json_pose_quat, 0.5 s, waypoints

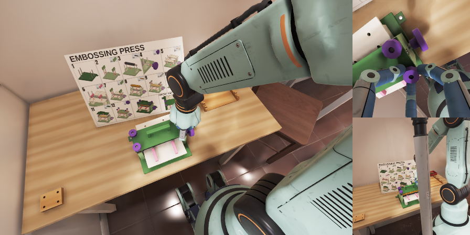R 259 68 128, 0 0 -100, -88 -48 0, 23, tips 0 -20 147, 17 10 147, -18 10 146. Base. Head -22 60. Camera 39 185 642, 46 -19 -87, -37 -93 0
{"arm": {"position": [0.259, 0.068, 0.128], "rotation": [0.000, 0.860, -0.511, -0.001], "gripper": 0.023, "thumb": [0.000, -0.020, 0.147], "index": [0.017, 0.010, 0.147], "middle": [-0.018, 0.010, 0.146]}, "base": [0.000, 0.000, 0.000], "head": [-0.383, 1.048]}

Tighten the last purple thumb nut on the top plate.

{"arm": {"position": [0.259, 0.067, 0.134], "rotation": [0.000, 0.980, -0.201, -0.001], "gripper": 0.038, "thumb": [0.000, -0.027, 0.147], "index": [0.024, 0.014, 0.147], "middle": [-0.022, 0.013, 0.146]}, "head": [-0.382, 1.046]}
